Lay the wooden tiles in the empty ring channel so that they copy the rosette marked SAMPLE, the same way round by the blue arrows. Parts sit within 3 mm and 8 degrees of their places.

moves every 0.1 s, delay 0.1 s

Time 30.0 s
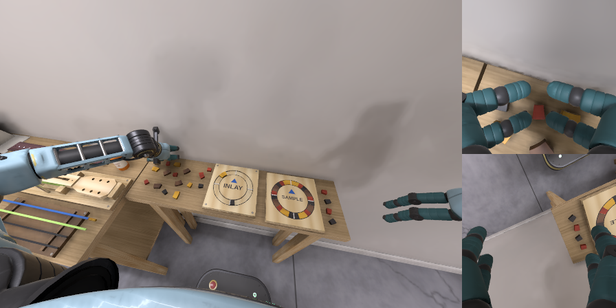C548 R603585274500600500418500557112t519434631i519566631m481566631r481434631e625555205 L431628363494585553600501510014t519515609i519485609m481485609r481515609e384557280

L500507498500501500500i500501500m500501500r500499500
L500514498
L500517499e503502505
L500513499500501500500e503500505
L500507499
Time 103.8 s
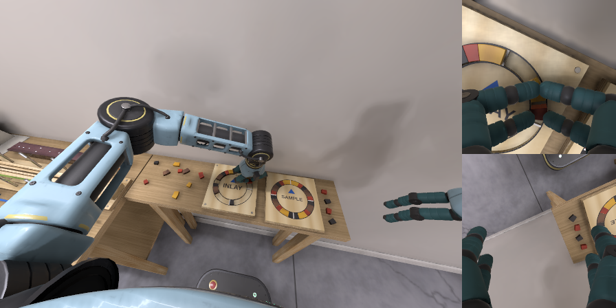C548 R602585274499600500418499557112t519434631i519566631m481566631r481434631e625555205 L518629334495598520597501523000t519507609i519494609m481488610r481512610e448551314

hold
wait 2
L498500500
hold
hold
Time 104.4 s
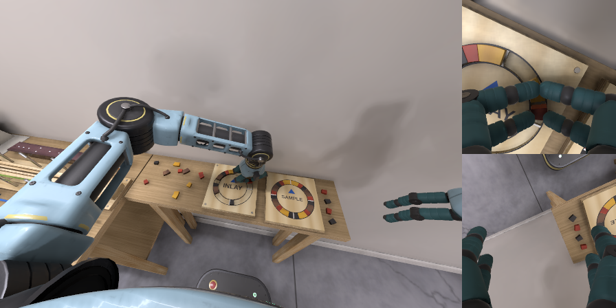C548 R603585274499600500418499557112t519434631i519566631m481566631r481434631e625555205 L518629335495598520597500522000t519507609i519494609m481488610r481512610e448551314

hold
L499501499
L499502499
L499504499
L499504499
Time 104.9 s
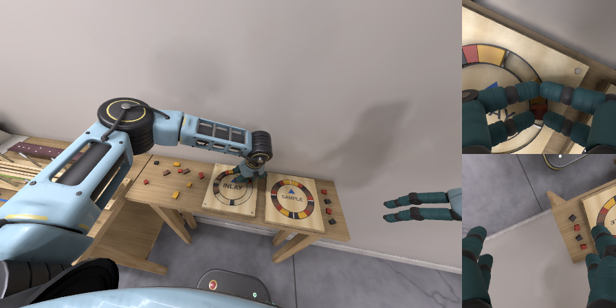C548 R603585274499600500418499557112t519434631i519566631m481566631r481434631e625555205 L518629335495598520597500522000t519507609i519494609m481488610r481512610e448551314

L499505499
L498504499
L497503499
L497502498
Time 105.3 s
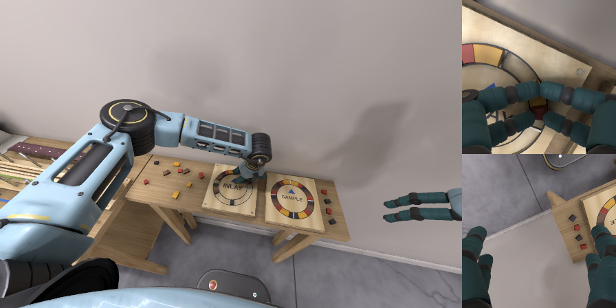C548 R603585274499600500418499557112t519434631i519566631m481566631r481434631e625555205 L517631335495598520597500522000t519507609i519494609m481488610r481512610e448552314

L498502499
L500502499m500504498
hold
L499501499500501500500
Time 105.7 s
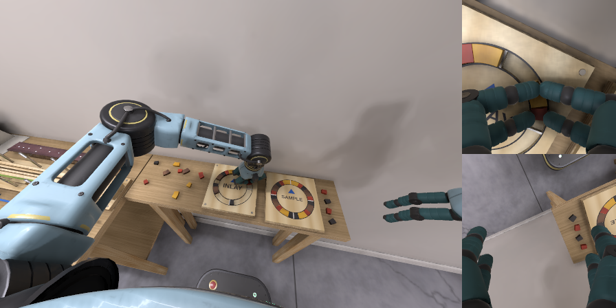C548 R603585274499600500418499557112t519434631i519566631m481566631r481434631e625555205 L517632335495598520597500523000t519507609i519494609m481488610r481512610e448552314

hold
hold
hold
hold
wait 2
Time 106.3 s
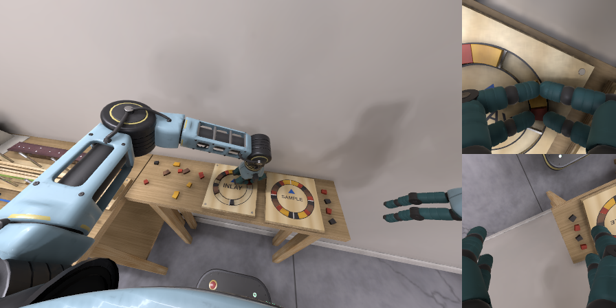C548 R603585274499600500418499557112t519434631i519566631m481566631r481434631e625555205 L517632335495598520598500522000t519507609i519494609m481488610r481512609e448552314

Lr500496498
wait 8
Lt500500499i500500499m500503498r500497498
L498500499t500506500i500494500m500498499r500502499
L498497499t500513501i500487501m500492500r500508500
L498493499t500514501i500486501m500490500r500510500
L493485500501500500500
L485480501502501500500i500494500
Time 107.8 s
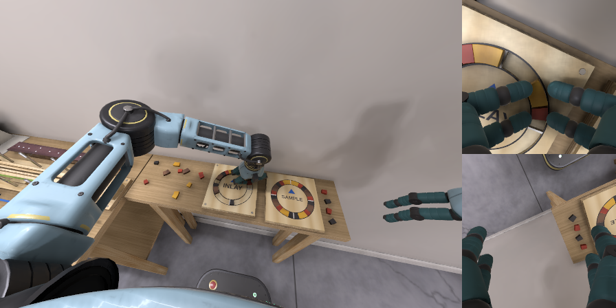C548 R603585274499600500418499557112t519434631i519566631m481566631r481434631e625555205 L517631334495598520598500522022t519520609i519482609m481481610r481519609e447551314

L472482505503501501500
L460489509504502501500
L446495514505503501500e454487495
L436498517505504501500
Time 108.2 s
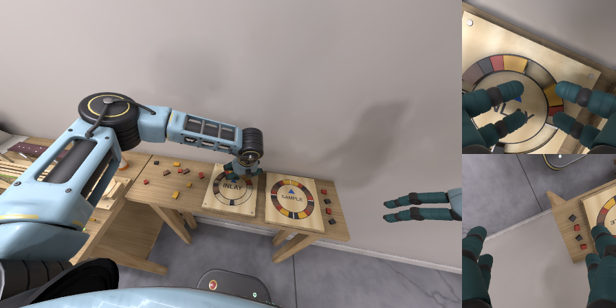C548 R602585274499600500418499557112t519434631i519566631m481566631r481434631e625555205 L507625337495597525598500520028t519522609i519478609m481478610r481522609e435547314

L431498518506504502500
L430498518506504502500
L430498518507504502500
L429499519507504502500
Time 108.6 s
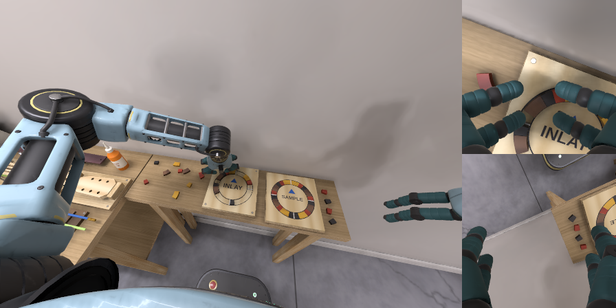C548 R603585274499600500418499557112t519434631i519566631m481566631r481434631e625555205 L484625344495595532599500515028t519522609i519478609m481478610r481522609e415544308

L429499519507504501500e447500468
L429499519507504501500
L430498519507504501500
L430498519507504501500e456514457
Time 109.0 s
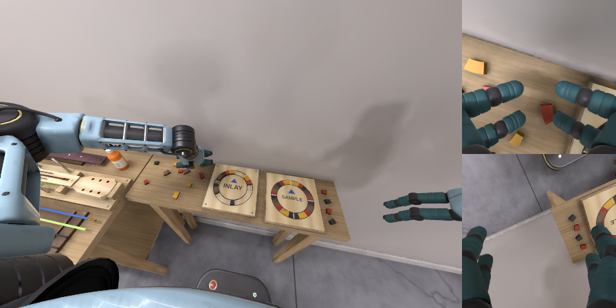C548 R603585274499600500418499557112t519434631i519566631m481566631r481434631e625555204 L460625351497592540600500510028t519522609i519478609m481478610r481522609e396546295

L430498519507504501500
L430499519507504502500
L433503518507504501500
L438507517506504501500
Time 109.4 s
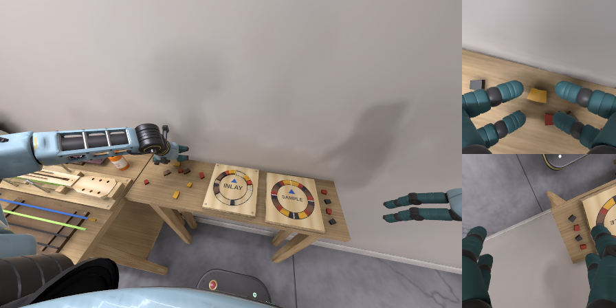C548 R603585274499600500418499557112t519434631i519566631m481566631r481434631e625555205 L436624359498588547600500504028t519522609i519478609m481478610r481522609e384551281

L449510513505503501500
L462510510505502501500
L477507505
hold
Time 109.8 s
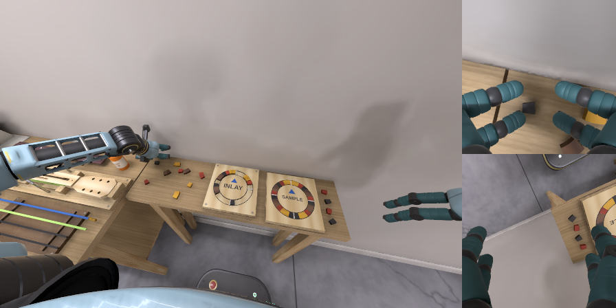C548 R603585274500600500418499557112t519434631i519566631m481566631r481434631e625555205 L419628364500585552600500500028t519522609i519478609m481478610r481522609e381553274

hold
hold
hold
hold
hold
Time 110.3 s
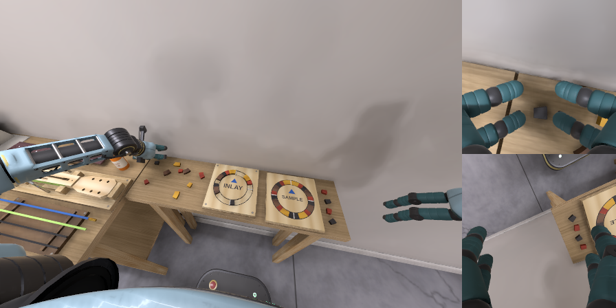C548 R603585274500600500418500557112t519434631i519566631m481566631r481434631e625555205 L418628364499585553600501500028t519522609i519478609m481478610r481522609e381553274

L502499499
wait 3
L500500499
hold
hold
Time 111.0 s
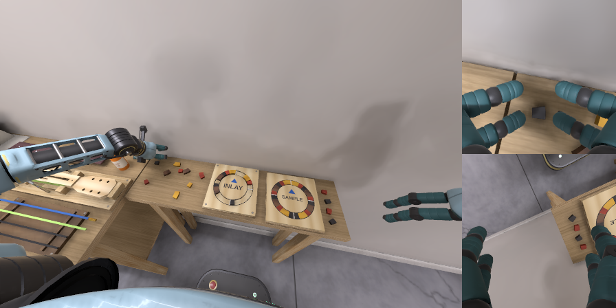C548 R603585274500600500418500557112t519434631i519566631m481566631r481434631e625555205 L418628364499585553600501500028t519522609i519478609m481478610r481522609e381553274

L500508498t500495500i500505500m500505500r500495500
L500515498
L500517498t500495500i500505500m500505500r500495500
L500513498t500495500i500505500m500505500r500495500
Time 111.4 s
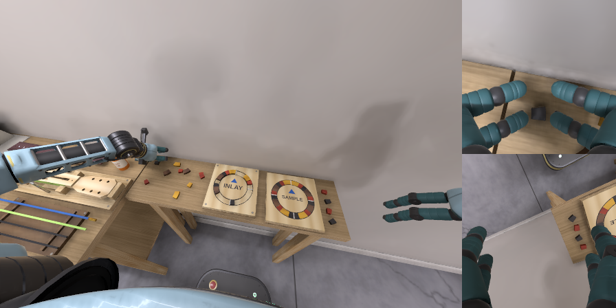C548 R603585274500600500418500557112t519434631i519566631m481566631r481434631e625555205 L418632364499585553600501500019t519518609i519482609m481483609r481518609e381554276

L500508498t500495500i500505500m500505500r500495500
Lt500495500i500505500m500505500r500495500
Lt500495500i500505500m500505500r500495500
Lt500495500i500505500m500501500r500499500
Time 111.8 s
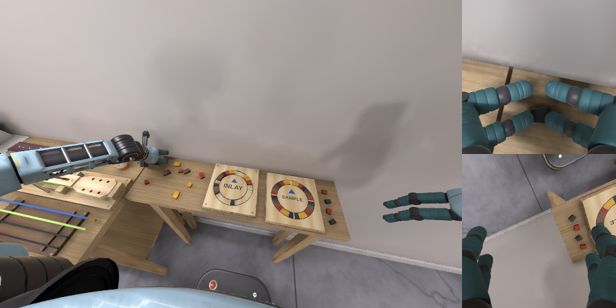C548 R603585274500600500418500557112t519434631i519566631m481566631r481434631e625555205 L418634363499585553600501500008t519512609i519488609m481487610r481513609e382554276

Lt500495500i500505500r500501500
Lt500495500i500505500m500500499
Lt500496500i500505500
Lt500499499i500501499m500503498r500497499
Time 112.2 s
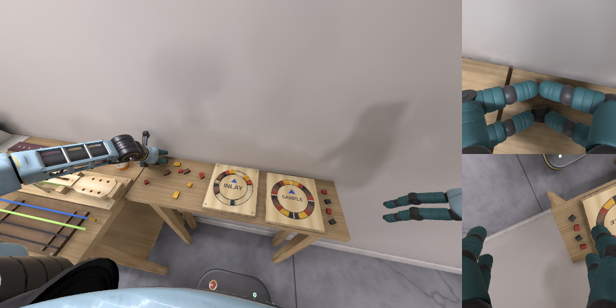C548 R603585274500600500418500557112t519434631i519566631m481566631r481434631e625555205 L418634363499585553600501500000t519506610i519493610m481487609r481514609e382554276

L500498500t500500498i500501498m500504498r500496498
L501494499500499500500
L506485498
L513477495
L526474491
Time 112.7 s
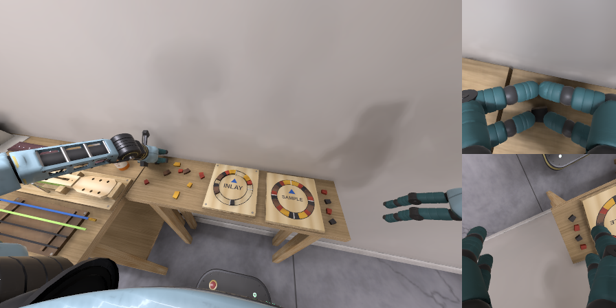C548 R603585274500600500418500557112t519434631i519566631m481566631r481434631e625555205 L420631363499585553600500501000t519507608i519493608m481488609r481513609e381554275

L539477486500501500500
L553484483
L563492480e516493528
L569497478e524492538
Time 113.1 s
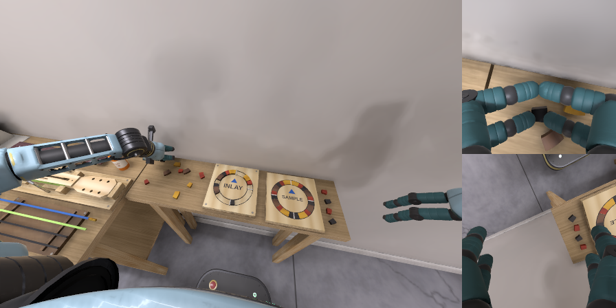C548 R603585274500600500418500557112t519434631i519566631m481566631r481434631e625555205 L434624359499585553600501501000t519507608i519493608m481488609r481513609e384552280

L571499477
L571500476
L571500476500501499500
L570500476e548499543
